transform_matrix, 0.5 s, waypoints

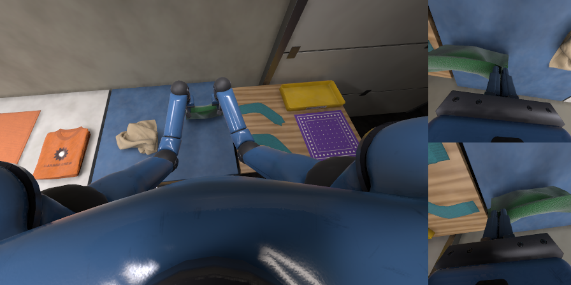R 612 -93 1029, 24 0 -97, 0 100 0, 7. L 612 94 1028, 24 0 -97, -1 100 0, 8. Base. Head -6 67. Camera 88 -6 1735, 38 -4 -92, -11 -99 0
right matrix: -0.971 -0.005 0.238 0.612 -0.005 1.000 -0.002 -0.093 -0.238 -0.003 -0.971 1.029; gripper: 0.007
left matrix: -0.972 -0.008 0.236 0.612 -0.008 1.000 -0.002 0.094 -0.236 -0.004 -0.972 1.028; gripper: 0.008
base: 0.000 0.000 0.000
head: -0.106 1.174

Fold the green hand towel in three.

right matrix: -0.969 -0.004 0.245 0.546 -0.005 1.000 -0.003 -0.094 -0.245 -0.004 -0.969 0.976; gripper: 0.005
left matrix: -0.969 -0.007 0.247 0.545 -0.006 1.000 0.006 0.094 -0.247 0.004 -0.969 0.976; gripper: 0.004
